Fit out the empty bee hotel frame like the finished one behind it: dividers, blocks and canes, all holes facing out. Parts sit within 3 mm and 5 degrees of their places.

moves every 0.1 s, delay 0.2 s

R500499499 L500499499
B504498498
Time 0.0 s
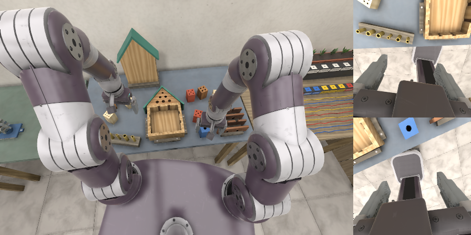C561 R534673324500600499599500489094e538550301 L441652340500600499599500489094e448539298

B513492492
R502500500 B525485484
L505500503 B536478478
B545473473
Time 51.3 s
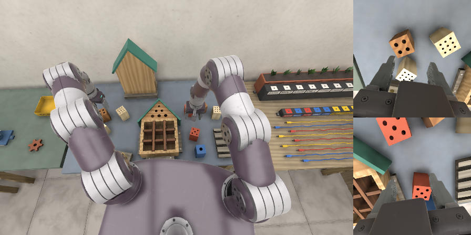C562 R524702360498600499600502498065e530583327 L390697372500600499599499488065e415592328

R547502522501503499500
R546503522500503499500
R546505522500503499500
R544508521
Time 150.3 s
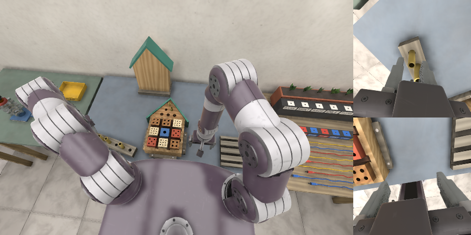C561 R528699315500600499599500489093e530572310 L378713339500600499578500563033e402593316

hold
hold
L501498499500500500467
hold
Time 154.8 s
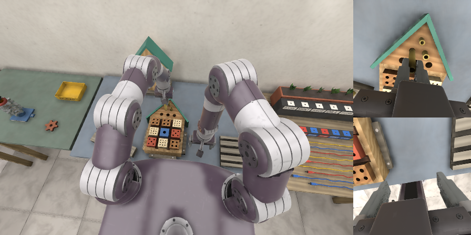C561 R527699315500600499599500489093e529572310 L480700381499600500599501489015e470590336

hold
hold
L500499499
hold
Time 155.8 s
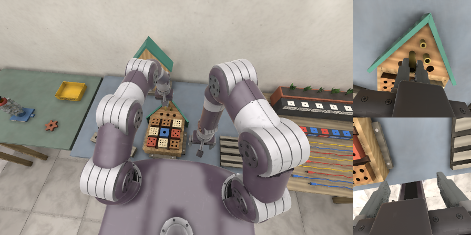C561 R527699315500600499599500489093e529572310 L480706382499600500599501489015e470594337

L500516499
L500509498
L501504499500500500510
L500501499500500500500
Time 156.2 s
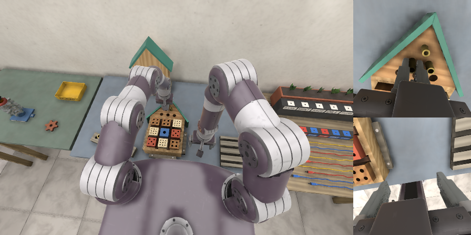C562 R527699315500600499599500489093e529572310 L480715381499600500599501489015e470603338

hold
L500499499
L500497498
L500488498
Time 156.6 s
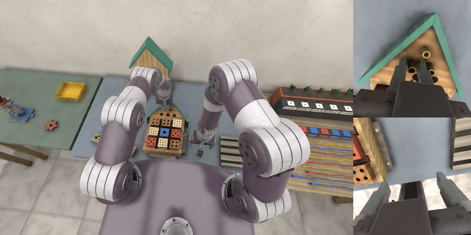C562 R527699315500600499599500489093e529572310 L480716382499600500599501489025e470604338

L499478498
L491472491
L482472481500500500512
L472480472
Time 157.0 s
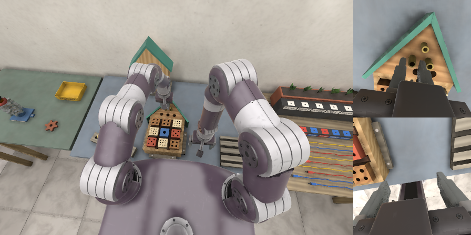C562 R527699315500600499599500489093e529572310 L479710381499600500599501489025e470600338

L466488466
L463493464
L463496464499500500500
L463497463
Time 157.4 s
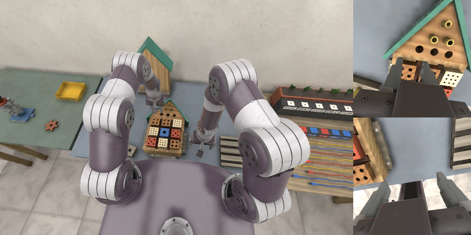C561 R527699315500600499599500489093e529572310 L467702369500600501599500489037e464585334

L463498463
L463499463
L463500463
L462501463
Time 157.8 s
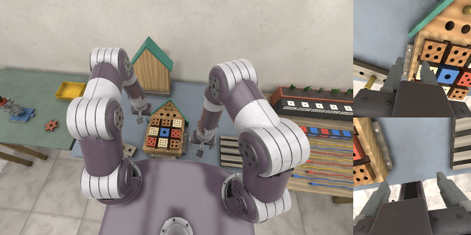C561 R528699315500600499599500489093e529572310 L451701354501600500599499489037e453578330

L462502463
L463503463
L463504463
L465507465
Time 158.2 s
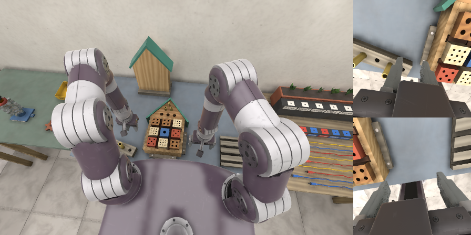C561 R528699315500600499599500489093e529572310 L435702338501600500599499489037e440576325

L469510467
L479512478
L489512490
L496507497
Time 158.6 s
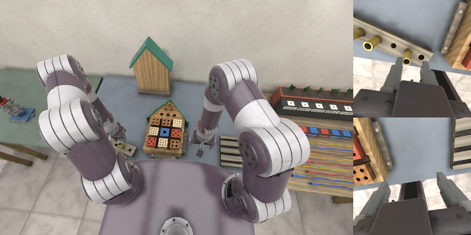C561 R528699315500600499599500489093e529572310 L422705324501600500599499489037e425578320

hold
L501499499
hold
L500500499
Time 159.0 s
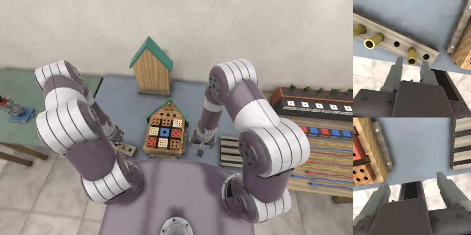C561 R528699315500600499599500489093e529572310 L420708323501600500599499489037e422581319

L500504499
L500509499499501500500
L501513499e498514507
L501516499e496516509
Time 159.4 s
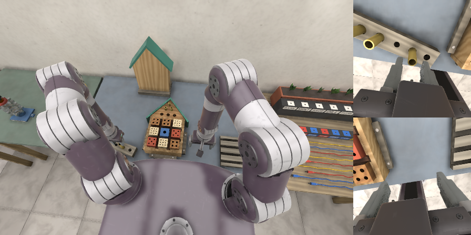C561 R528699315500600499599500489093e529572310 L420710323501600500599499489037e422582319

L501513498
L501507498
L501502499
L501500499
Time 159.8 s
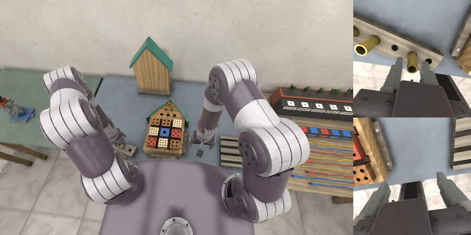C562 R528700315500600499599500489093e529573310 L420716323501600498599499488037e421589321

hold
L501499499500500501463
hold
hold
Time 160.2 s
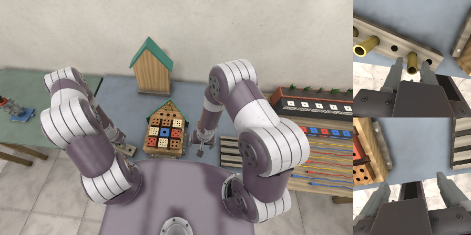C561 R528700315500600499599500489093e529572310 L420717323500600499599499488036e420589322

hold
L501497499
L501489499
L501479499
L501465499
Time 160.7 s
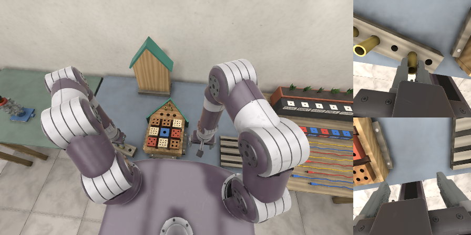C561 R528700315500600499599500489093e529572310 L420716323500600499599500488018e421589322

L502456500500500499500
L506454503
L512458505
L523469513
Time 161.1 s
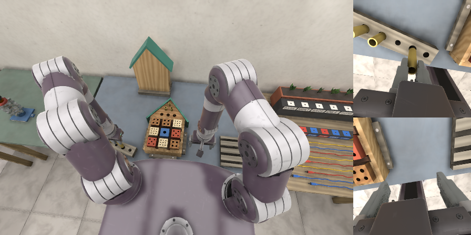C561 R528700315500600499599500489093e529572310 L420703323500600499599500488018e423576318

L536481523
L544489528
L546493529
L546495528
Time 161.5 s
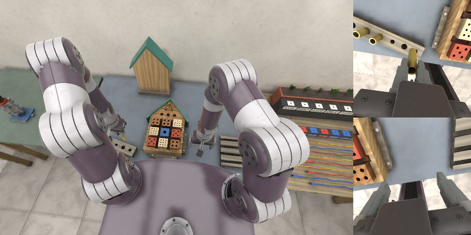C561 R528700316500600499599500489093e529573311 L429689329500600499599500488018e434563318

L546496528
L547498528
L547498529
L546499528
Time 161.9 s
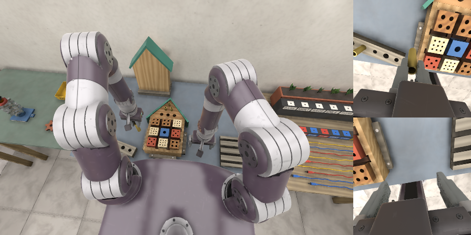C561 R527700315500600499599500489093e529572310 L448687341499600498599500488018e449563322

L546500528
L546502528
L546503528
L546504528
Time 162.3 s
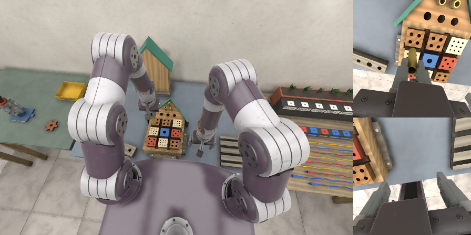C561 R527700315500600499599500489093e529572310 L467687354499600498599501488018e463566326

L545506528
L538515523
L528524517
L515524509
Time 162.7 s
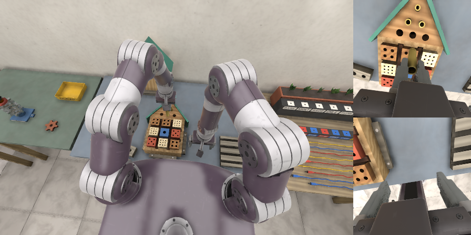C561 R527700315500600499599500489093e529572310 L486689366499600498599501488018e474574329

L505519503
L501511499
hold
hold
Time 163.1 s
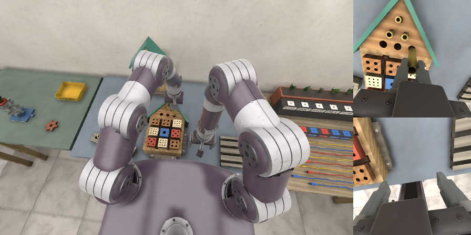C562 R527700315500600499599500489093e529572310 L493699371500600499599500488018e479585332

hold
L499500500500499501500
L498500500
L498501500501499501500
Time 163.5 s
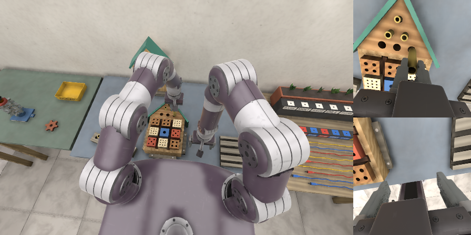C561 R527700315500600499599500489093e529572310 L494700371500600499599500488018e479586333

L499502499
L500504498
L500504499
L500503499
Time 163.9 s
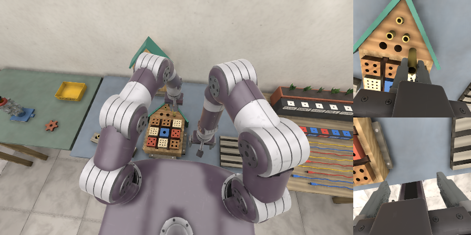C562 R527700315500600499599500489093e529572310 L493701371498600500599501489018e480587333

hold
hold
hold
L500505499
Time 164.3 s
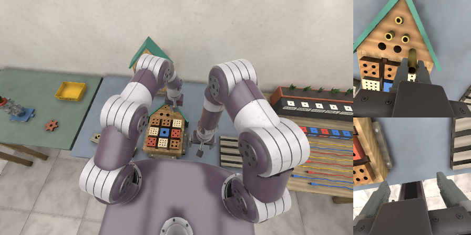C562 R527700315500600499599500489093e529572310 L493702371498600500599502489018e480588333

L500513499
L500521499
L500525499
L500522499
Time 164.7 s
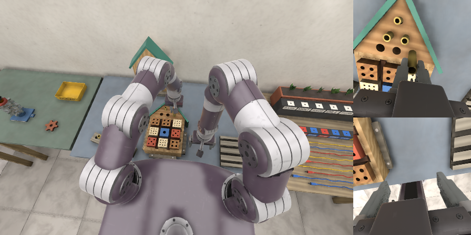C561 R527700315500600499599500489093e529572310 L493706371498600499599502489018e480590334

L500515499
L499509499
L499504499500500500510
L500501499
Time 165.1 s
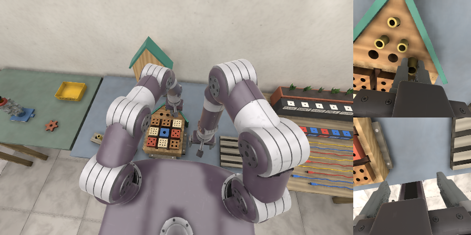C562 R527700315500600499599500489093e529572310 L493715371498600499599502489018e481599335

hold
hold
L500497499
L500487499
L497477498
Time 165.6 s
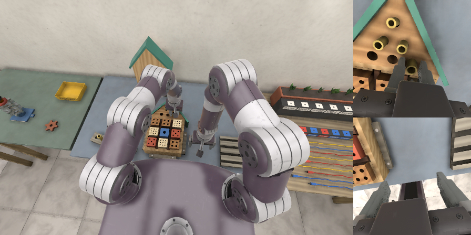C562 R527700315500600499599500489093e529572310 L493716371498600499599502489028e481600336

L485472493500497500500
L472473487500493500509
L460481482500490500500
L453489479500489500500
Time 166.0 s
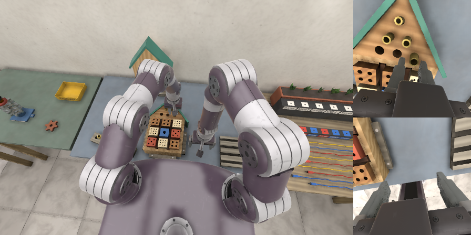C562 R527700315500600499599500489093e528572310 L490708370498600500600501491028e478592334

L450493478500488500500
L449495478499488500500
L449497478499488501500
L450498478500489501500
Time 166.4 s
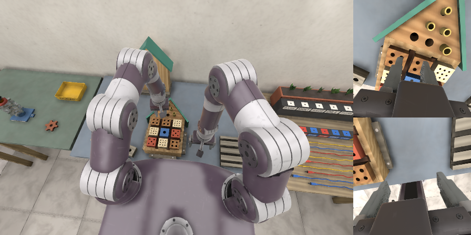C561 R528700315500600499599500489093e529572310 L472702362499600500600501507037e467581333

L450498478500489501500
L449498478500488500500
L449500477500488500500
L449500477500488501500
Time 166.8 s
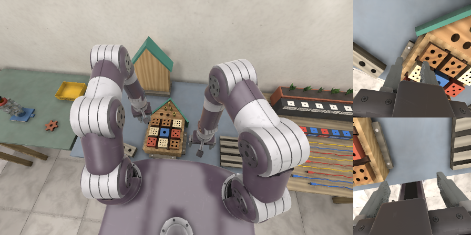C561 R528700315500600499599500489093e529572310 L450701353500600500597500524037e451577331

L450501477499489501500
L450501478499489501500
L450502478500488501500
L450504478500488500500
